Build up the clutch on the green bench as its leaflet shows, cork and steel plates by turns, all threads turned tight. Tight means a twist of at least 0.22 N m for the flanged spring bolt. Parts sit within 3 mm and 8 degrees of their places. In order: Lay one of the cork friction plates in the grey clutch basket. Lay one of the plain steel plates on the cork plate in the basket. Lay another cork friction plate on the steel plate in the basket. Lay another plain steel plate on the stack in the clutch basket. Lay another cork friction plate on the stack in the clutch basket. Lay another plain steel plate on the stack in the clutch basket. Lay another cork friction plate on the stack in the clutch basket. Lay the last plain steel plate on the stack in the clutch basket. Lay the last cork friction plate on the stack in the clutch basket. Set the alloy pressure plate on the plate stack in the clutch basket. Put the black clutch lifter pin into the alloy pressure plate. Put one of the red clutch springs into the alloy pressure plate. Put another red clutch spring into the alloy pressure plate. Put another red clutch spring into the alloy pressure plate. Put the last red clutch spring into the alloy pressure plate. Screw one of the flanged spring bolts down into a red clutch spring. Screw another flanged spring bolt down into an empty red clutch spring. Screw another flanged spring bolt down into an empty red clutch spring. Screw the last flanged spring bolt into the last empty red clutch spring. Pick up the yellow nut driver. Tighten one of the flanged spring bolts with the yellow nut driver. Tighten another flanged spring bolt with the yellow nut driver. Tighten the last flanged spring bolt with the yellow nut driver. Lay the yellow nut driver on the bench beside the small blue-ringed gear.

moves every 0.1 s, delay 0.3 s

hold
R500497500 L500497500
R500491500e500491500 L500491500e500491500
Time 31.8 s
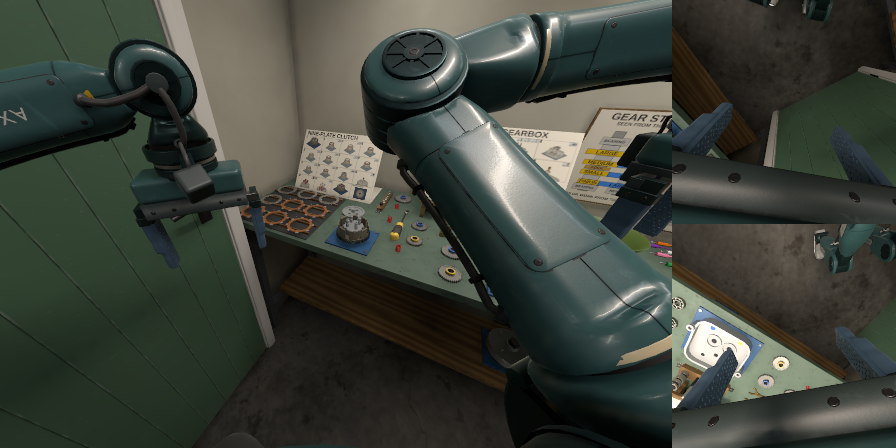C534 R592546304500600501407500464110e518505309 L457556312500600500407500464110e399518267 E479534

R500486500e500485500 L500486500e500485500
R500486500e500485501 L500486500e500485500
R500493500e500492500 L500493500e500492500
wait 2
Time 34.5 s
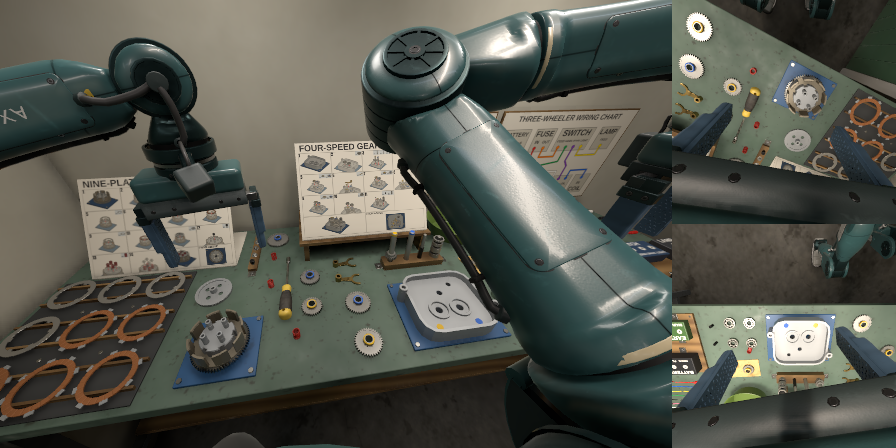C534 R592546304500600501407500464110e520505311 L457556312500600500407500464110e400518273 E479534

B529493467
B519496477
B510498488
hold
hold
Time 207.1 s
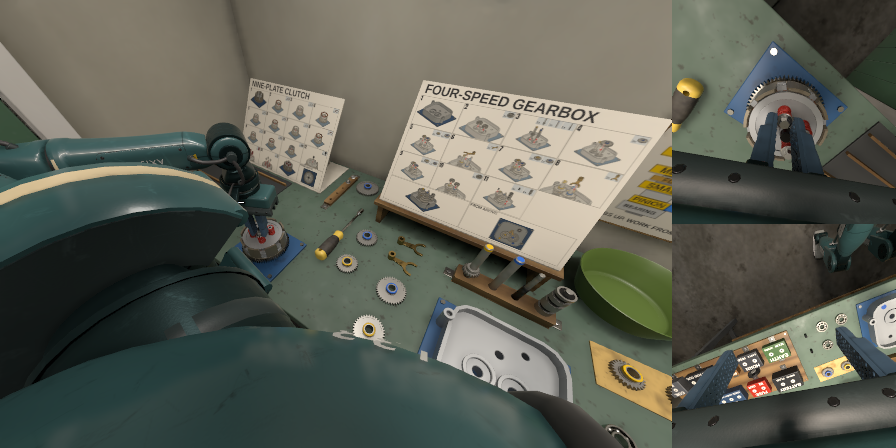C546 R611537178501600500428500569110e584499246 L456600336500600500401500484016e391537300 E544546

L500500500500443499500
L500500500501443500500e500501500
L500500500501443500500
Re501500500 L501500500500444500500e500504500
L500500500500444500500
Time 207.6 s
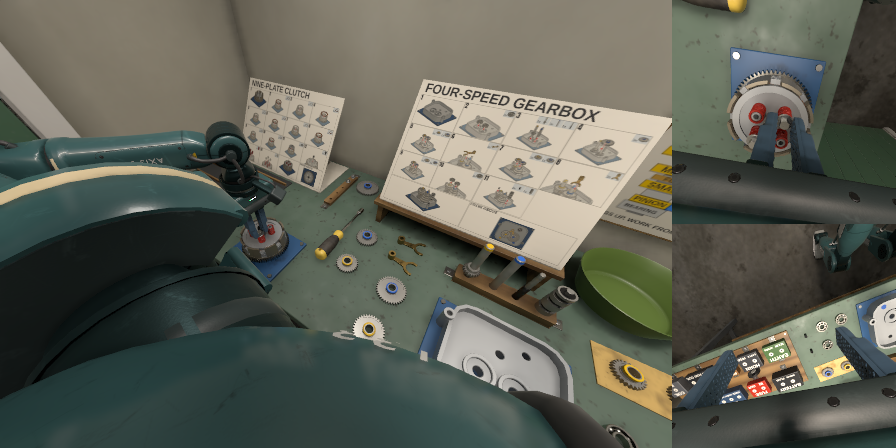C546 R611537178501600500428500569110e584498246 L456599336500600500463500407016e391537299 E544546

L500500500500443500500e501504500
L500500500500443500500
L500500500500443500500
L500501500500443500500e499501499
L500500500501443500500
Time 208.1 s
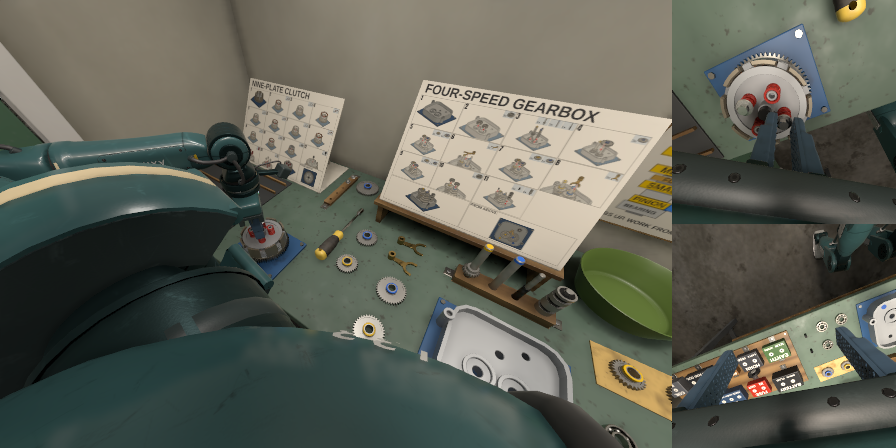C546 R611537178501600500428500569110e584499246 L456600336500600500560500420016e391540299 E544546

L500500500501443500500e500503499
L500500500500443500500
L500500500500443500500e500503500
L500500500500444500500
L500500500500444500500
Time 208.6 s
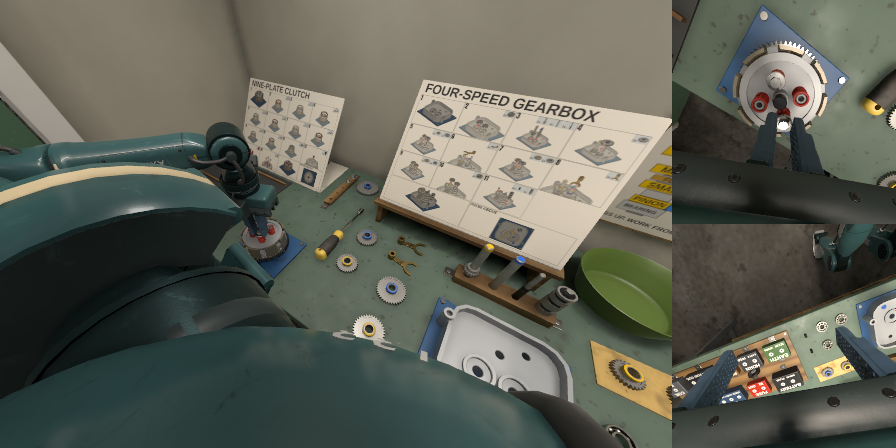C546 R611537178501600500428500569110e584499246 L456599336500600500600500501016e391540299 E544546

L500500500500443500500e499503499
L500500500500443500500
L500500500500443500500
L500500500500443500500e500501500
L500500500500447500500
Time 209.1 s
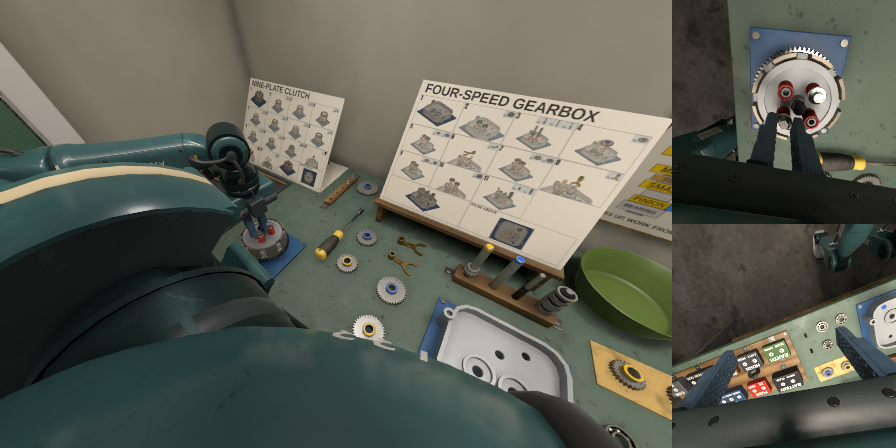C546 R611537178501600500428500569110e584499246 L456599336500600500542500591016e391541299 E544546

L500500500500466500500
L500500500500487500500
hold
L500500500500500500484
hold
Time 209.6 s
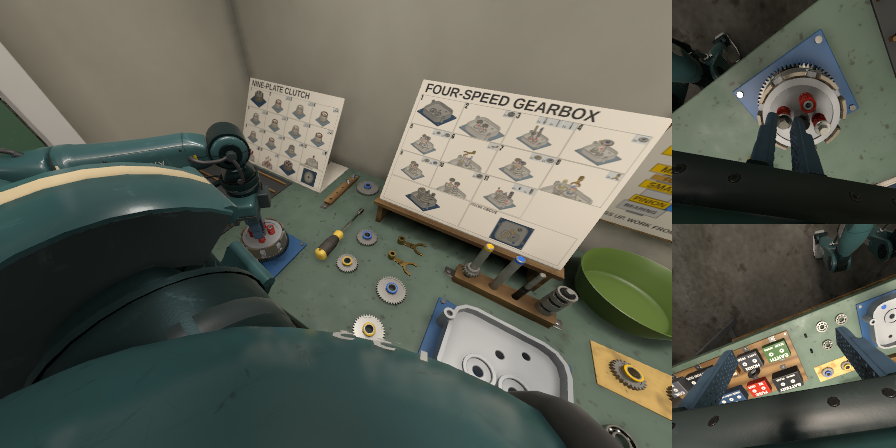C546 R611537178501600500428500569110e584499246 L456599336500600500483500598016e391541299 E544546

L500500500
hold
L500500500500504500500
L500500500500523500500e499502499
Re498497500 L500500500500544500500
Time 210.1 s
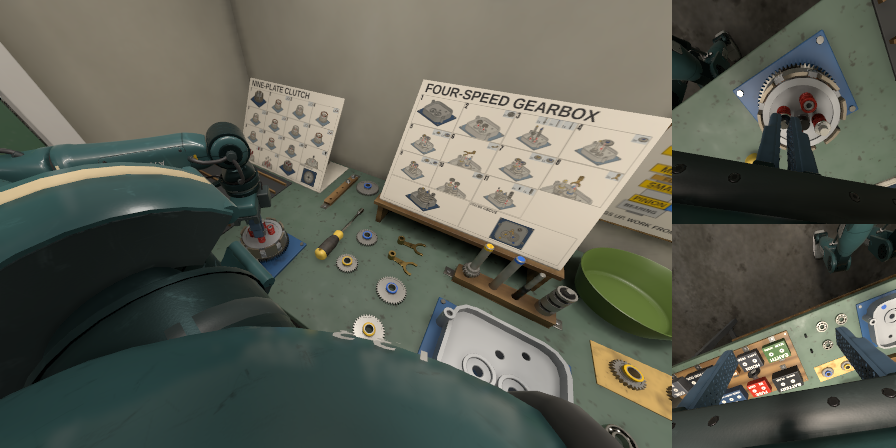C546 R611537178501600500428500569110e584499246 L456599336500600500483500599009e391541299 E544546

L500500500500554500500e500500500
L500500501500556500500
L500500501500557500500e500500500
L500500501500557500500
L500500501500557500500e500500500
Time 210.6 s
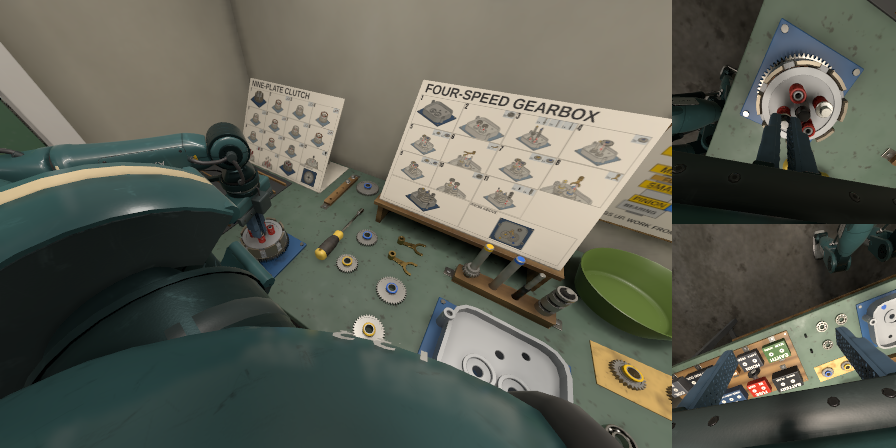C546 R611537178501600500428500569110e583498246 L456599336500600500561500580009e391540299 E544546

L500500501500557500500
L500500501500557500500
L500500501500557500500e500498500
L501500501500557500500
L501500501500557500500e500501500
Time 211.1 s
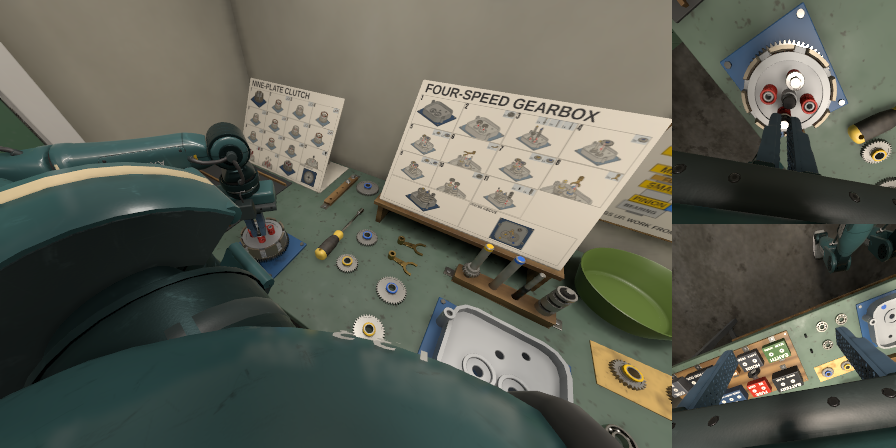C546 R611537178501600500428500569110e583498246 L455600336500600500600500499009e391539299 E544546

L501500501500557500500
L501500501500557499500e500501499
L501500501500557499500
L501500501500557500500
L501500501500557500500e500498500
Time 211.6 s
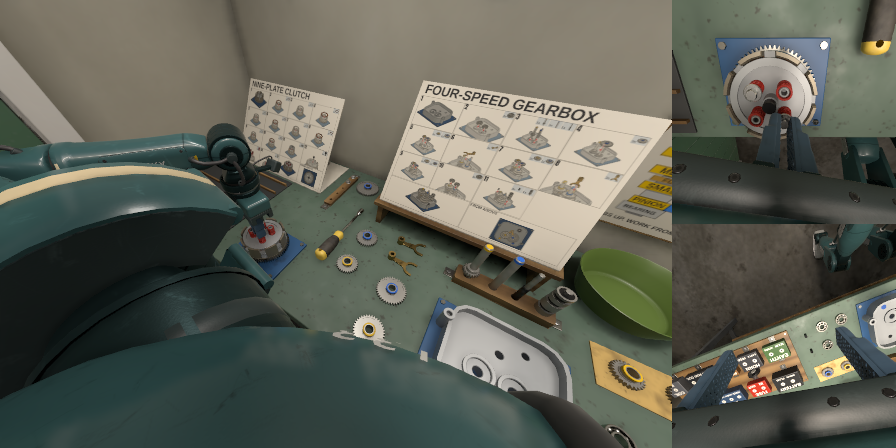C546 R611537178501600500428500569110e584498246 L455600336500600500551500414009e391539299 E544546

L501500500500557500500
L501500500500557499500e500500500
L501500500500557500500
L501500500500557500500e500500501
L501500500499557500500
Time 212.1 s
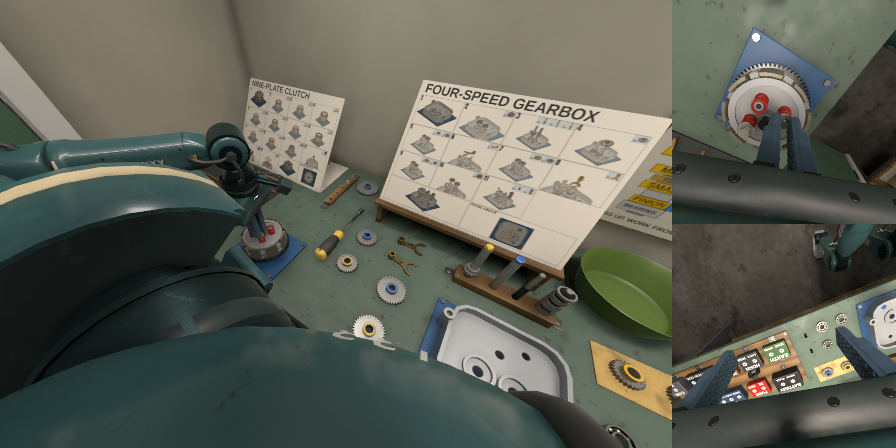C546 R611537178501600500428500569110e584498246 L455600336500600501452500412009e391538299 E544546

L501500500499557500500e499500501
L501500500500557500500
L501500500500557500500e499501500
L501500500500557500500
L501500500500557500500
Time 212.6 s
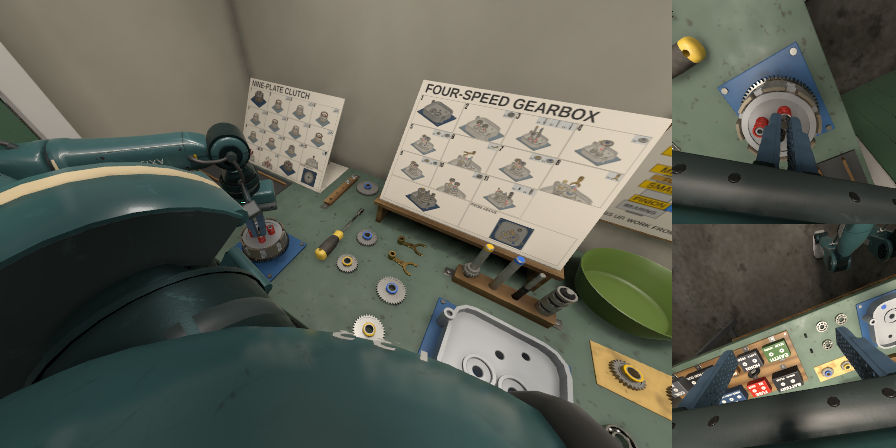C546 R611537178501600500428500569110e584498246 L455600336500600500400500495009e391537299 E544546

L500500500500553500500e500500500
L500500500500534500500
L500500500500513500500
hold
hold
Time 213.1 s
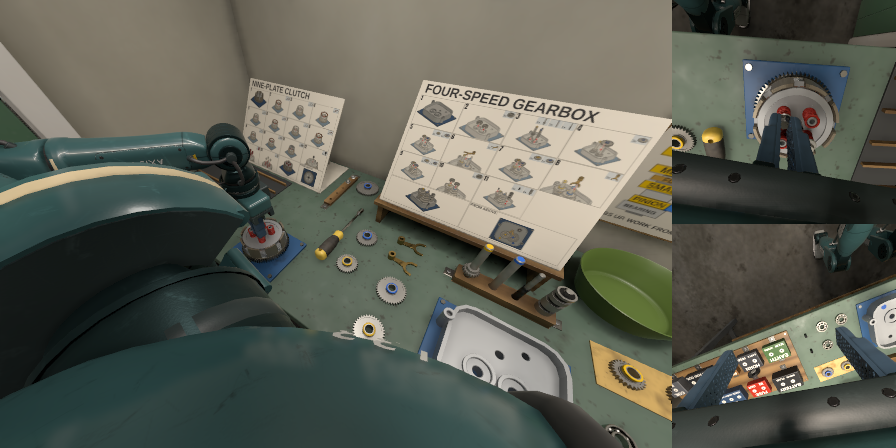C546 R611537178501600500428500569110e584498246 L456600336500600501434500576009e391537299 E544546

L500500500500500500510
L500500500500500500507
hold
hold
L500500500500496500500
L500500500500478500500
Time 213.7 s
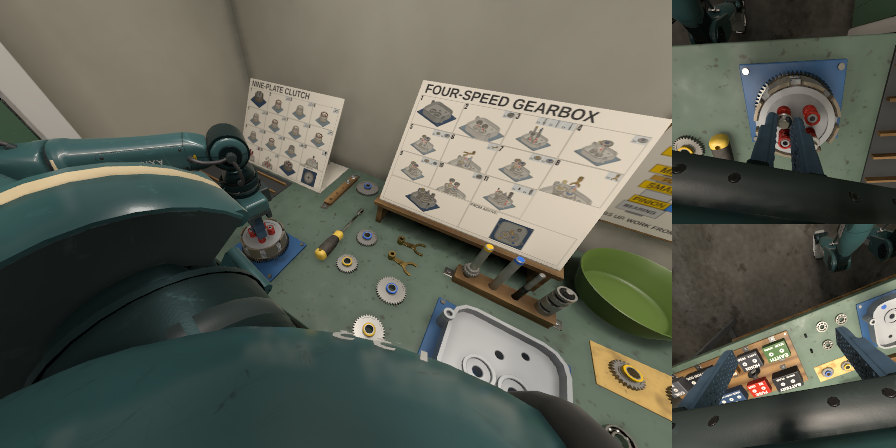C546 R611537178501600500428500569110e583498246 L456600336500600501436500577016e391537299 E544546

L500500500500457500500
L500500500500447500500e500502501
L500500500500445500500
L500500500500444500500
L500500500500444500500e500502501
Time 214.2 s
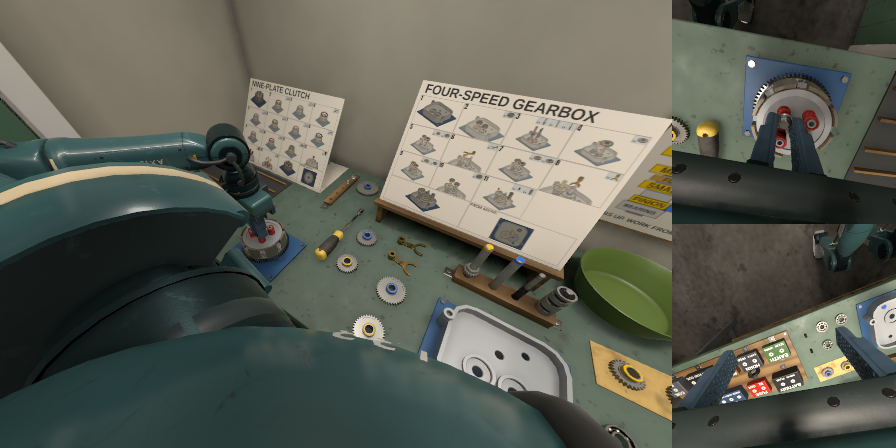C546 R611537178501600500428500569110e583498246 L455600336500600501411500545016e391537299 E544546

L500500500500444500500
L500500500500444499500e500503500
L500500500500445500500
L500500500500445500500e500502500
L500500500500444500500
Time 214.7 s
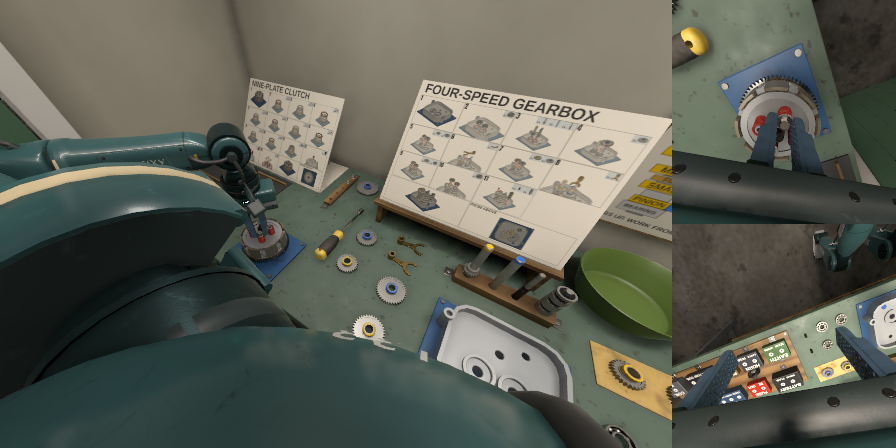C546 R611537178501600500428500569110e583498246 L456600336500600500414500449016e391538300 E544546

L500500500501444500500e499503499
L500500500501444500500
Re501500500 L500500500500445500500e500503499
L500500500500445500500
L500500500500444500500e501503500
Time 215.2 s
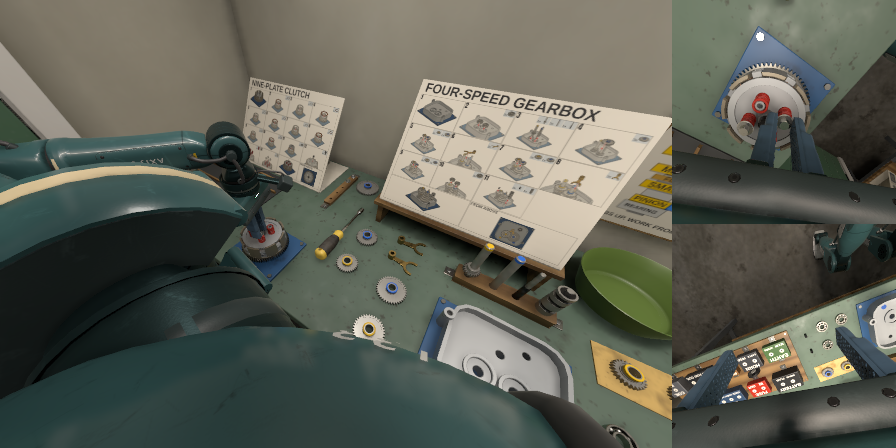C546 R611536178501600500428500569110e583498246 L456599336500600500498500400016e391538299 E544546

L500500500500444500500
L500500500500444500500
L500500500500445500500e501503500
L500500500500445500500
L500500500501444500500
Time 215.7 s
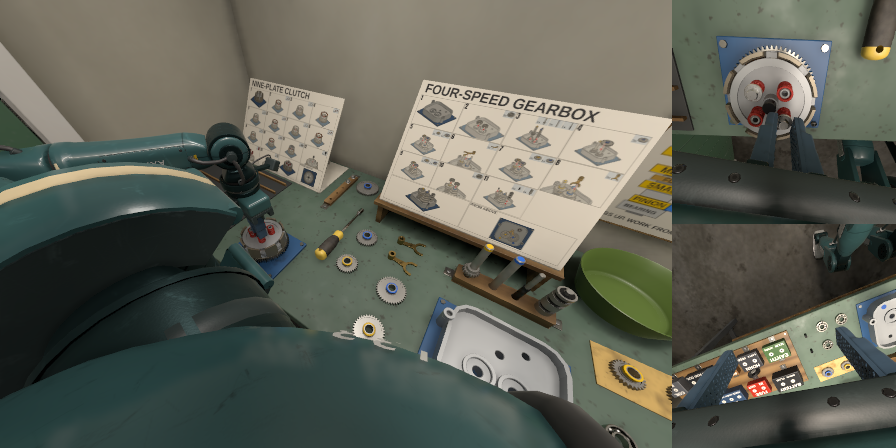C546 R611537178501600500428500569110e584499246 L456600336500600500588500453016e391539299 E544546

L500500500500444500500e500501500
L500500500500444500500
L500500500500445500500e501505500
L500500500500445500500
L500500500500448500500
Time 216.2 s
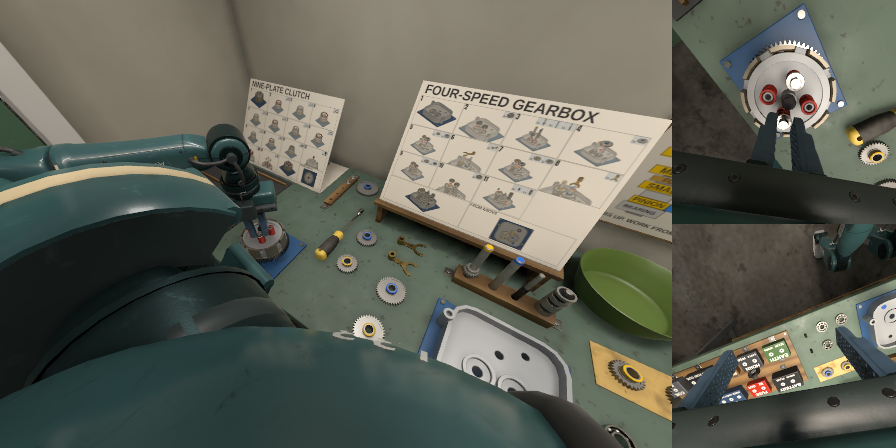C546 R611537178501600500428500569110e584498246 L456599337500600500587500550016e391540299 E544546

L500500500500466500500
hold
hold
L500500500500500500484
hold
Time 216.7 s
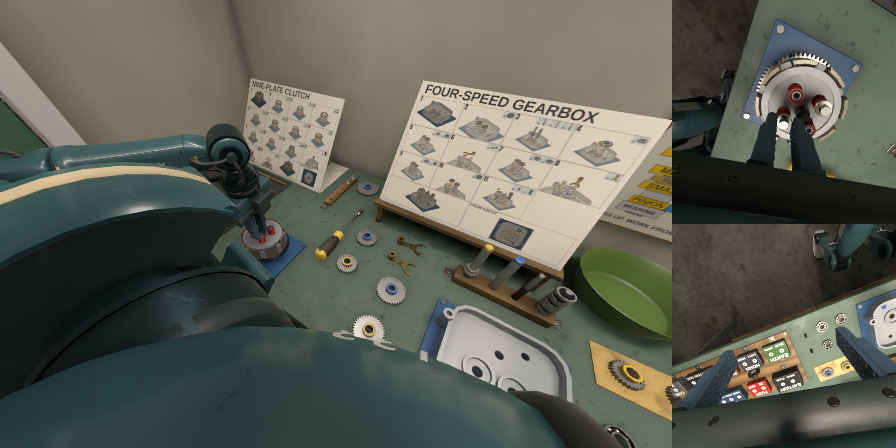C546 R611538178501600500428500569110e584499246 L456600336500600500535500594016e391541299 E544546

hold
hold
L500500501500504500500e500503500
L500500501500523500500e500503500
L500500501500543500500
